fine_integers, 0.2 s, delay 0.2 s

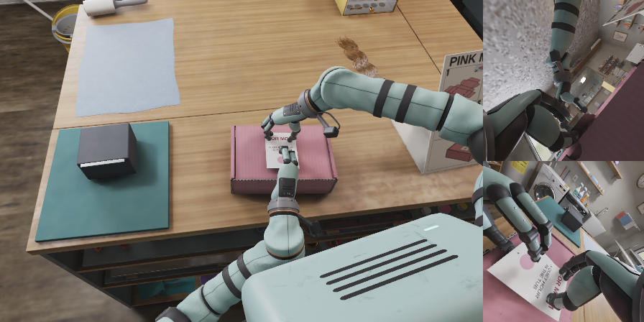R 576 -57 947, 1 1 -100, 30 96 1, 36, tips 14 15 104, 18 66 105, 3 63 105. L 501 -50 961, 86 -8 -50, -48 14 -86, 26, tips 13 -18 103, 17 -56 105, 3 -57 105. Base. Camera 105 112 1606, 53 -8 -84, -13 -99 1
57565,-5707,94703,4685,31021,104,3640,1360,1548,10444,1792,6607,10532,346,6290,10500,50068,-5036,96105,-14245,17238,-9201,2620,1301,-1773,10325,1724,-5628,10537,331,-5677,10497,0,0,0

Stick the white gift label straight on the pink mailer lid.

57563,-5854,94018,4701,31082,-72,3927,1208,1348,10442,1791,6507,10526,342,6547,10686,49903,-5051,96163,-14248,17261,-9192,2619,1195,-1816,10387,1681,-5685,10539,332,-5633,10543,-5,0,-1
